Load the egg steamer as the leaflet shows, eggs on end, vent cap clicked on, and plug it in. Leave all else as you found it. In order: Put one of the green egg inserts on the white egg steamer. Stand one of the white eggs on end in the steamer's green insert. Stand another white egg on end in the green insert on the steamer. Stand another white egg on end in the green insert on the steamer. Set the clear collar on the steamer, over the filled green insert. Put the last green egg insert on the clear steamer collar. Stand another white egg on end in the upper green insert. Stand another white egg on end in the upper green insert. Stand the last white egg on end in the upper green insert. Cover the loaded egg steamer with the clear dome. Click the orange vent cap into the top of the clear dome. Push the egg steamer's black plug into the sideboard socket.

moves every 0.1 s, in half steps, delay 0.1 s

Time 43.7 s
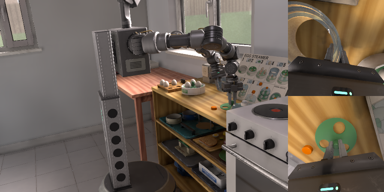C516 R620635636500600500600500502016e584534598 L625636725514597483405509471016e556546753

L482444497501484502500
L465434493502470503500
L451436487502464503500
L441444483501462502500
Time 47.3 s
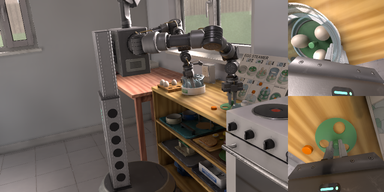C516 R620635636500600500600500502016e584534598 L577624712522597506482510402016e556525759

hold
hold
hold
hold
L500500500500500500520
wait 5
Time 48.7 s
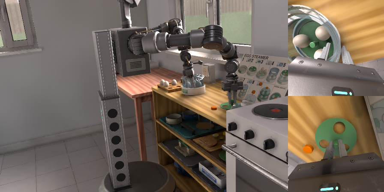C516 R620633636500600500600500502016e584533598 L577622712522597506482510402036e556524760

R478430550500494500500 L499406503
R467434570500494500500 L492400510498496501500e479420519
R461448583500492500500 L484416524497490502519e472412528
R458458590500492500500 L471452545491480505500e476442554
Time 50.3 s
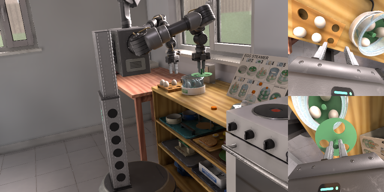C516 R588597706500600500597500523016e585507647 L546607757501599489553490416055e533514817

R458478590500492500500 L449516572492468514500
R460502586500492500500 L450516573493466516500
R467526573500494500500 L450518573494466517500e417518560
R480538544 L453518570496468516500
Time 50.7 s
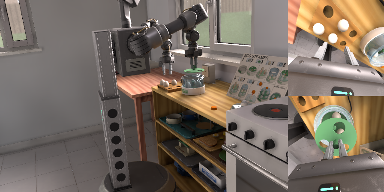C516 R579595725500600499596500529016e579505665 L536611773494598482574492433055e516519834

R491536517503496501500 L456520563496470516500
R498520501 L468526544498474513500
R501506497 L482528525499482510500
L493518509500492504500
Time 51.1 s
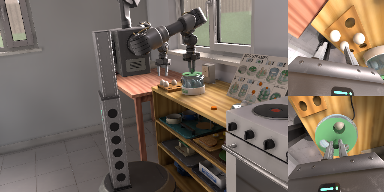C516 R578601729500600500595500531016e578510671 L528616784488597478586499450055e501524843

hold
hold
L500498500
hold
R500502500 L500502500
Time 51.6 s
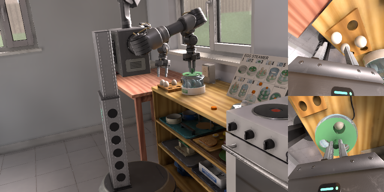C516 R578601729500600500595500531016e578510671 L527618785488597478587500451055e500526844

R502512499 L499516498
R501524497500502500500 L497532499
R501530497 L497552499
R502532499 L500562500
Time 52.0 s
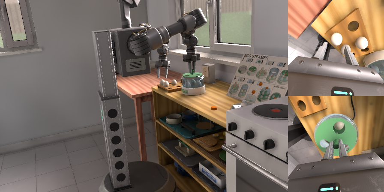C516 R578603729500600500595500530016e579512671 L527621785487597478587500451055e501528844

R500526500 L500552500e512526497
R500516500 L500530500
L499514498
hold
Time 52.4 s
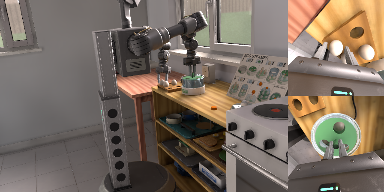C516 R578609729500600500595500530016e579516672 L527631785487597478587500451055e504534843

R499500498500500500500
L500498500500500500485
R500500500
hold
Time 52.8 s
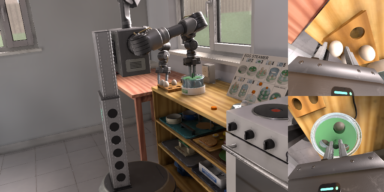C516 R578609728500600500595500530016e579516672 L527632785488597478587500451055e504534843

hold
hold
hold
R500500500500500500516
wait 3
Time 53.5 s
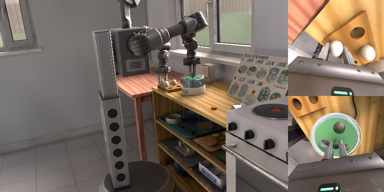C516 R578609729500600500595500530019e579516672 L527632785488597478587500451042e504534843

hold
hold
R499496498 L500496500
R501480497 L500482500
R502458492 L503460494
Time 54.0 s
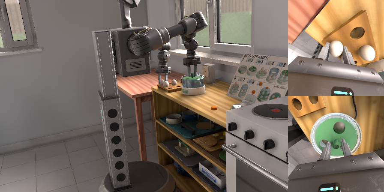C516 R578609729500600500595500530032e579516672 L527632785488597478587500451042e504534843

R509434472502504499500 L515436477500508500500
R518424448503510498514 L525420460500516500500
R529440420503516498500 L539426440502522499500
R534466401504518500500 L550440427502526499500e583448440
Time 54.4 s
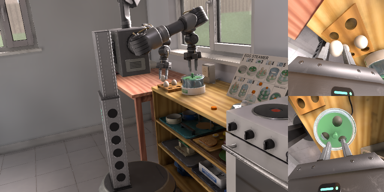C516 R579599725501600501596499528032e580508664 L529622782487597478585500448042e507527841

R536492395506518499500 L555456421501528502500
R538506396506518499500 L558466417500526500500
R536514395504518500500e513508388 L559470414500526500500
R536516395503518498500 L559472414500526500500
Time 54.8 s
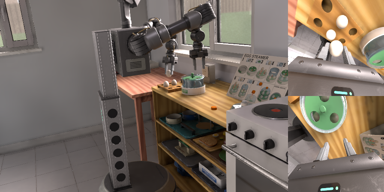C516 R587593702503600505599497513046e585506640 L541609765483597482573500431042e525518826

R534518396505518497500 L559474414500526500500
R535520394506518499500 L558474413499526498500
R536520395504516500500 L557474415499526498500e551472402
R536520395504518500500 L559474414498526501500
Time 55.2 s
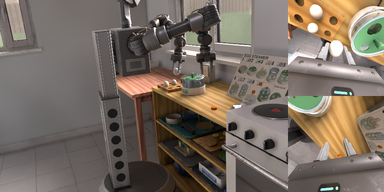C516 R595597680505599509600495500046e585509616 L553604746480597486558500418042e540513807

R534518396506518499500 L558474417498526501500
R535518398506518499500e467520401 L552480423498524501500
R536518395506518499500 L536498444500518500500
R537518397506518499500 L519514470500512500500
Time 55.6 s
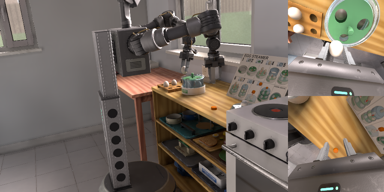C516 R602601657507599513599495487046e580514593 L565599729476597489541500409042e549509785

R535518398504518500500 L507514491
R535518398504518500500
R537518397506518499500
R536518395507518500500e458520444
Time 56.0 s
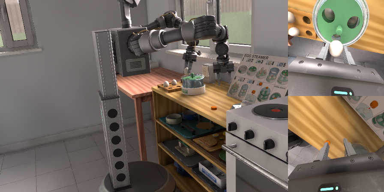C516 R610605635509598516596496473046e570520576 L568601725475597491536500407042e551510779

R536518395507518500500e461516453
R537518397507518500500e465514460
R535518398506518499500e473520470
R533516406504516500500
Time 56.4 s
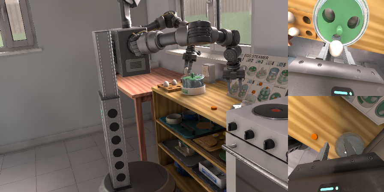C516 R618609612510597520592498461046e562524565 L568601724476597491536500407042e551510779

R525514425504512500500 L500500500
R517510450503508501500
R507504477
hold
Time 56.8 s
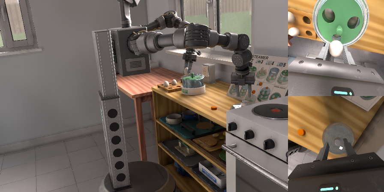C516 R623612596512597523588500452046e559527561 L568601724476597491536500407042e551510779

hold
hold
hold
L500502500
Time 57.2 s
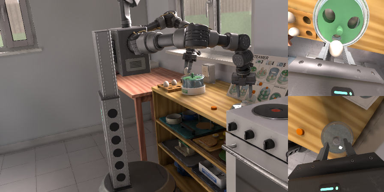C516 R623612595512597522588500452046e559528561 L568601725476597491536500407042e551510779

L498512501
R501498502 L498526501
L498536501
L500540500
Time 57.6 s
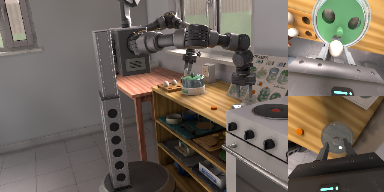C516 R623612595512597522588500452046e559527562 L568604725476597491536500407042e551512779

L500532500
L500520500
L498508501
L498502501
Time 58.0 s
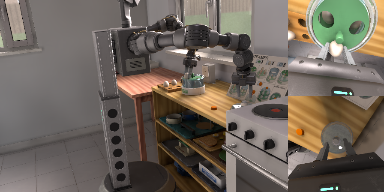C516 R624612596512597522588500452046e559527562 L568610725476597491536500407042e553517778

hold
hold
L500502500500500500513
hold
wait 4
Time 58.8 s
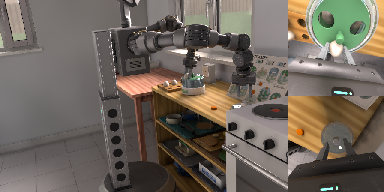C516 R624612596512597522588500452046e559527562 L568611725476597491536500407042e553517778

hold
hold
L498490501
L498476501
L497452506
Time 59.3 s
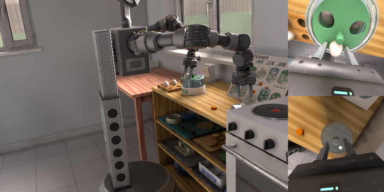C516 R624612596512597522588500452046e559527562 L568611725476597491536500407055e553517779

L495426515499502498500
L486426536500506496500
L475448564501512490500e461448560
L468482584502516487500e459468576
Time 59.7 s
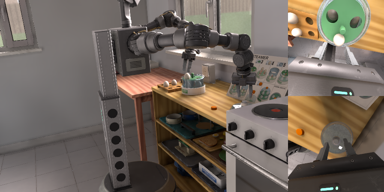C516 R624612595512597523588500452046e559527562 L566597728477597491535499406055e549507783

L466516592502518487500e462490578
L468538591502518487500
L469550586502516487500
L470556583503516489500
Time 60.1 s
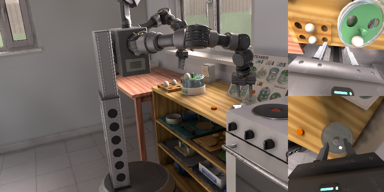C516 R624612596512597522588500452046e559528562 L560599747486599494523497403055e541504800

L470558583505518488500
L470554583505518488500
L469554581505516488500
L475546568503514489500
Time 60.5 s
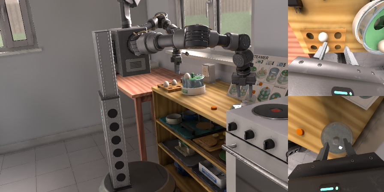C516 R624612596512597522588500452046e559528562 L553611764494600498510498401055e534511814

L482532548503510494500e475518533
L490518527502506496500
hold
hold
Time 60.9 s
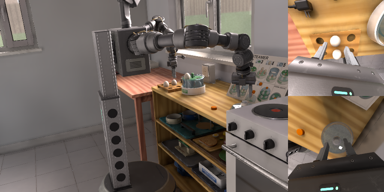C516 R623612596512597522588500452046e559528562 L549618775499600500502500400055e528516823

hold
hold
L498514501
L498530501
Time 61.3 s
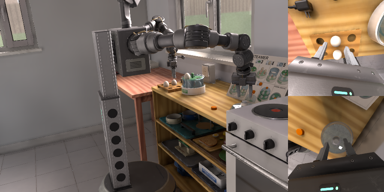C516 R624612596512597522588500452046e559528562 L549618775500600500502500400055e528516823

L498550501
L500558500
L500550500
L498532501
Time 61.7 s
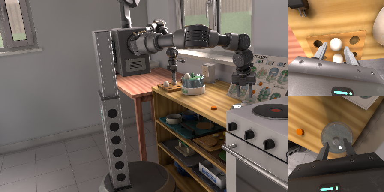C516 R624612596512597522588500452046e559528562 L549627775500600500502500400055e530524822

L498514501
L499504498
hold
L500500500500500500486
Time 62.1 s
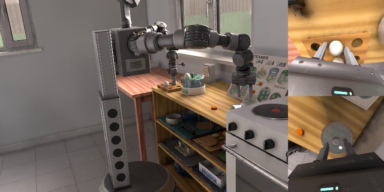C516 R624612596512597522588500452046e559528562 L549632775500600500502500400055e531528822

hold
hold
L500500500500500500497
hold
hold
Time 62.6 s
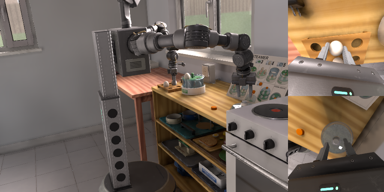C516 R624612596512597522588500452046e559528562 L549632775500600500502500400042e531528822

L500496500
L500482500
L502464496e498466497
L511440484500508500500
L521420469500516500500
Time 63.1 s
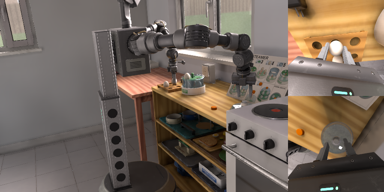C516 R624612596512597522588500452046e559528562 L549627775500600500501500400042e531524822

L532418451500522500500
L542428438500524500500
L549442429500526500500
L555448424500528500500e539458424
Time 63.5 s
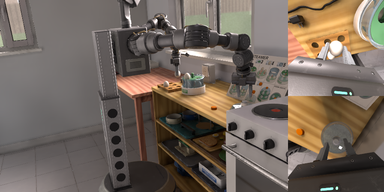C516 R624612596512597522588500452046e559528562 L557611764500600500485500401042e534512814

L555454424500528500500e537462420
L555458421500526500500e533466418
L555460421500526500500e530474417
L555460421500526500500
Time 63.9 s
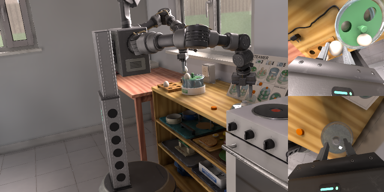C516 R624612596512597522588500452046e559528562 L569601747500600500466500406042e542504798

L557460420499526498500
L555468421499526498500
L554492422500526500500
L548518432500524500500
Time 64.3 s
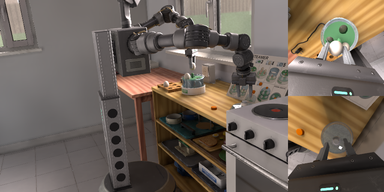C516 R624612596512597522588500452046e559528562 L581594730500600500448500415042e547500779

L532534456499520498500
L513536483499512498500
L502524499499506498500
L499508503
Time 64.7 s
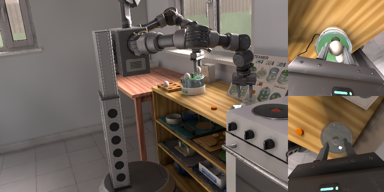C516 R624613595512597522588500452046e559528562 L586601722500600500438500422042e551505767

hold
hold
L500512500
L499528503
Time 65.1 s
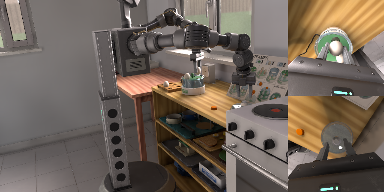C516 R624612595512597522588500452046e559528562 L586601722500600500437500422042e551506767

L498538504
L499540503
L500532500
L499520498
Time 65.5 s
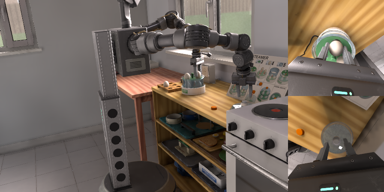C516 R624612596512597522588500452046e559528562 L586609722500600500437500422042e553511767

L500508500
hold
hold
L500502500500500500513
hold
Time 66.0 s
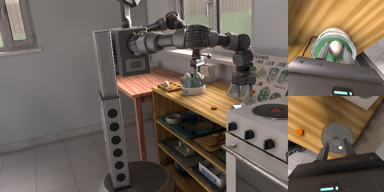C516 R624612596512597522588500452046e559528562 L586611722500600500437500422042e553513767

hold
hold
L498490501
L497472502
